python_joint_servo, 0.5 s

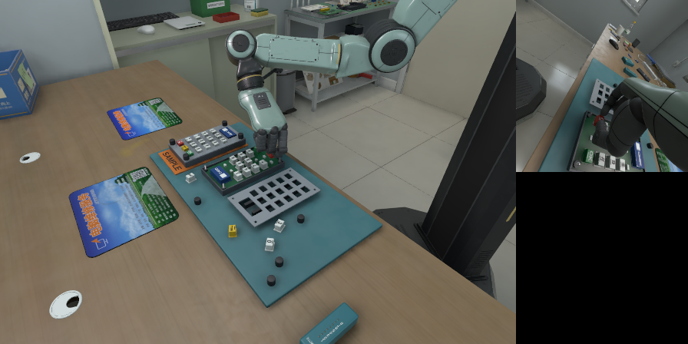R joints 7 26 70 35 -110 -108, 574 44 56, 1 0 -100, -34 94 0, 5, tips 22 38 128, 24 71 131, 8 54 77, -13 52 68. Torso joints 670. Base. Camera 656 705 522, -6 -78 -62, -100 9 -2
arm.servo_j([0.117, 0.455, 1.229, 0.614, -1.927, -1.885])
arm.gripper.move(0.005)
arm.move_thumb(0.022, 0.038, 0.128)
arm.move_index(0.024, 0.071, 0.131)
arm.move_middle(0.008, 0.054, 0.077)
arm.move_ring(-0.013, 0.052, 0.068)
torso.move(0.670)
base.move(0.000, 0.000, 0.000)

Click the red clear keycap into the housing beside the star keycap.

arm.servo_j([0.098, 0.497, 1.127, 0.581, -1.932, -1.998])
arm.gripper.move(0.000)
arm.move_thumb(0.023, 0.043, 0.127)
arm.move_index(0.025, 0.066, 0.128)
